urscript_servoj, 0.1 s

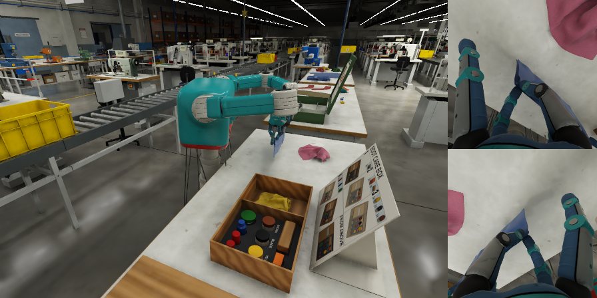R joints 96 39 -82 113 97 -80 -68, 368 -66 144, 0 1 -100, -94 34 0, 0, tips 0 -4 124, 75 0 122, 0 10 124, -76 0 122. L joints 84 49 -72 103 -88 89 51, 447 157 144, 0 1 -100, 94 -34 0, 0, tips 0 3 124, 84 0 118, 0 -10 124, -75 0 122. Torso joints 435. Base. Camera 220 -1206 616, -10 90 -43, 99 11 -1
servoj([1.6693, 0.6850, -1.4296, 1.9659, 1.6860, -1.3948, -1.1941]) # right
rq_move(255) # right
set_thumb([0.000, -0.004, 0.124]) # right
set_index([0.075, 0.000, 0.122]) # right
set_middle([0.000, 0.010, 0.124]) # right
set_ring([-0.076, 0.000, 0.122]) # right
servoj([1.4638, 0.8573, -1.2591, 1.8052, -1.5305, 1.5534, 0.8987]) # left
rq_move(254) # left
set_thumb([0.000, 0.003, 0.124]) # left
set_index([0.084, 0.000, 0.118]) # left
set_middle([0.000, -0.010, 0.124]) # left
set_ring([-0.075, 0.000, 0.122]) # left
set_torso([0.435])
set_base([0.000, 0.000, 0.0000])

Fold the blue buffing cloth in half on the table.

servoj([1.6509, 0.7408, -1.4281, 1.9621, 1.6862, -1.4015, -1.2556]) # right
set_thumb([0.000, 0.011, 0.115]) # right
set_index([0.076, 0.000, 0.122]) # right
set_middle([0.000, -0.010, 0.112]) # right
set_ring([-0.076, 0.000, 0.121]) # right
servoj([1.4845, 0.7873, -1.2646, 1.7222, -1.5358, 1.5579, 0.8881]) # left
rq_move(255) # left
set_thumb([0.000, -0.011, 0.115]) # left
set_middle([0.000, 0.009, 0.112]) # left
set_base([0.000, 0.000, 0.0002])
